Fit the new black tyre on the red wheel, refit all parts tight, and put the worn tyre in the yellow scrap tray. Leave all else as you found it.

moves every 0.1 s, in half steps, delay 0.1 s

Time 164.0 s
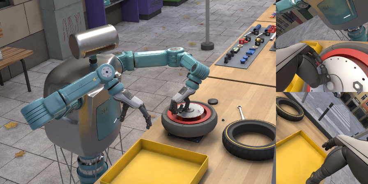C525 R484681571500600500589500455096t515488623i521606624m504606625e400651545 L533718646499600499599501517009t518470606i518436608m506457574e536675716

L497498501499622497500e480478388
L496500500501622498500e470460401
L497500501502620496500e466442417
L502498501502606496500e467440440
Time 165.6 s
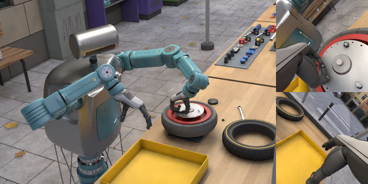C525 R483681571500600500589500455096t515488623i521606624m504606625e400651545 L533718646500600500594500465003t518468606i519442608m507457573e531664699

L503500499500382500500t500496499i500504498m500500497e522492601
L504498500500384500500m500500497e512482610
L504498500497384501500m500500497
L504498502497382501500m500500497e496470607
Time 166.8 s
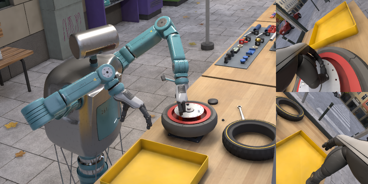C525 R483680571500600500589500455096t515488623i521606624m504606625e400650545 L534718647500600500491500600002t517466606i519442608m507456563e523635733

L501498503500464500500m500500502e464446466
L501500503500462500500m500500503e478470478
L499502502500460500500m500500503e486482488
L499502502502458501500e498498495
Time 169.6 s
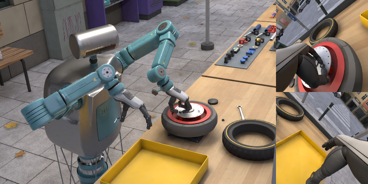C525 R483680571500600500589500455096t515488623i521606624m504606625e400650545 L533718648500600500408500539010t517471606i518437608m507455563e527641723

L503498499499610502500t500499500m500502507e505526599
L503500499500596500500m500502507e497514567
L502498496498580499500m500500506
L502500496497572501500m500500504
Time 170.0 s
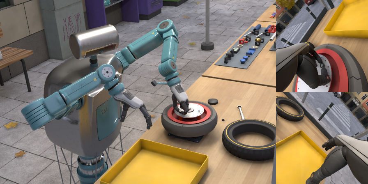C525 R483680571500600500589500455096t515488623i521606624m504606625e400651545 L533717647500600500456500590009t517470606i518436608m507457571e527645738

L502500496499570502500e517552523
L502500496500572500500e526578519
L501502498501574498500e527592508
L500500500501578498500m500500501e525596491
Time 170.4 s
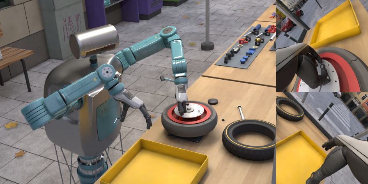C525 R483680571500600500589500455096t515488623i521606624m504606625e400650545 L534717647500600500506500600009t517470606i518436608m507457573e532659741

L500502500500592500500e525596463
L498502499500608500500
L496502498500616500500
L496498495498620499500
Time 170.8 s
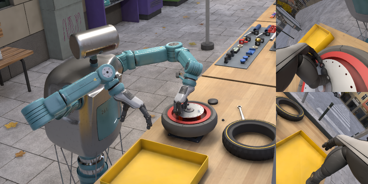C525 R484680571500600500589500455096t515488623i521606624m504606625e400651545 L533718647499600500572500569008t518470606i518436608m507457574e536674729

L497500496499622497500e499498383
L501504498501622498500t498501501
L498500499501620498500e480482388
L496498500501620498500e471460399
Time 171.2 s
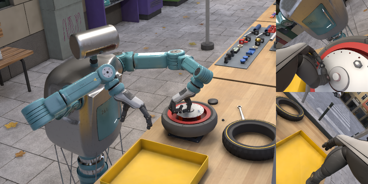C525 R484680571500600500589500455096t515488623i521606624m504606625e401651545 L533718646499600499599501488008t517470606i518436608m507457574e534674705

L497498501500622496500e467444415
L499498502500614496500t501500500e466436433
L501498503502572496500
hold
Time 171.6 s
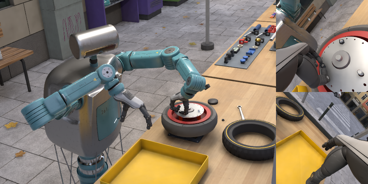C525 R483680571500600500589500455096t515488623i521606624m504606625e400650545 L532717647499600500565500424009t518470607i518436608m507457574e528664692

L504502502501504498500
hold
hold
L498500499500496500500t500497500i501503500
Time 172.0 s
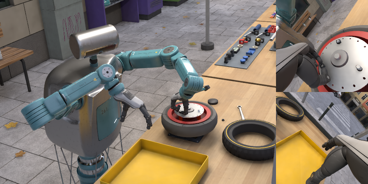C525 R483680571500600500589500455096t515488623i521606624m504606625e400651545 L532718647500600500563500422009t518470607i518436608m507457574e528664692

L500500500500492500500t500495500i501505500
L500500500500482500500
L500500500500466500500t500501500i500505500e505496512
L501500498500434500500i500505500
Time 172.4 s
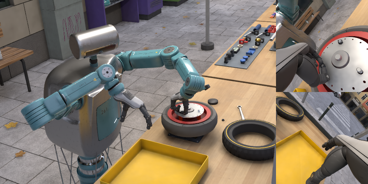C525 R483681571500600500589500455096t515488623i521606624m504606625e400651545 L532718647500600500573500432004t518468607i518441608m507457574e529664693

L503500499498402499500t500499498i500501499
L504500500498386499500t500496498i500502498m500500497e527498583
L504500500500384500500
L503498499499382502500t501496499i501504498m500500497e516482603
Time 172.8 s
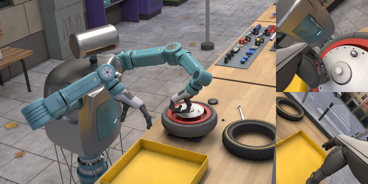C525 R483680571500600500589500455096t515488623i521606624m504606625e400650545 L533718646501600500600499502002t517467606i518442607m507457572e533663708

L503498499499382502500m500500497
L504498502499382502500m500500497
L504498502498384499500m500500497e486460600
L502498501498388499500t500497499m500500497
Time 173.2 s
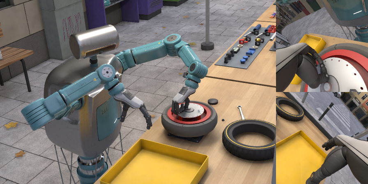C525 R483680571500600500589500455096t515488623i521606624m504606625e400650545 L534718647501600501555499584002t518466606i519442607m507457568e533657730

L501498503497392501500m500500497e465422551
L501498503497416501500
L499498502497444501500m500500497
L500498500498458499500
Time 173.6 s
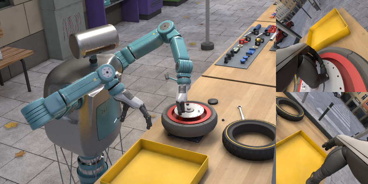C525 R483681571500600500589500455096t515488623i521606624m504606625e400650545 L534718647500600500506500600002t517466606i519442608m507457565e527642736

L500498500500462500500t500499499i500503499m500499498
L500498500500462500500t501500500i500502500m500499501
L501498503500462500500i500503499m500499502e460442464
L499500502502460501500m500500503e474466477
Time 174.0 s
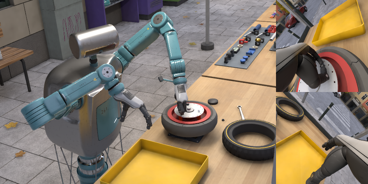C525 R483680571500600500589500455096t515488623i521606624m504606625e400650545 L534717647500600500478500598003t518466606i518442608m507456565e518629729

L499500502502458501500m500500503e486484488
L499500502500458500500e497496496
L499500502500458500500t500498499e511512506
L499500502500458500500i501504498m500500499e520524509
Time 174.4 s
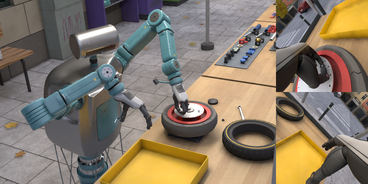C525 R483680571500600500589500455096t515488623i521606624m504606625e400650545 L534717647500600500450499587003t518466606i518442608m507456567e518628728

L501500503498450499500e525532505
L499500502500424500500t500497499i501505498m500500498e536546485
L499500502500396500500i501505497m500500497e526532448
L498500504500384500500
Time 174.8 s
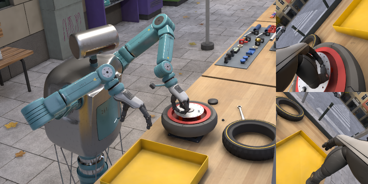C525 R484680571500600500589500455096t515488623i521606624m504606625e400650545 L534717647500600500413500549002t517466606i519442608m507456565e523635724

L496500503500382500500m500499498
L497498501500382500500
L497498501500382500500e505542412
L497498501501384498500
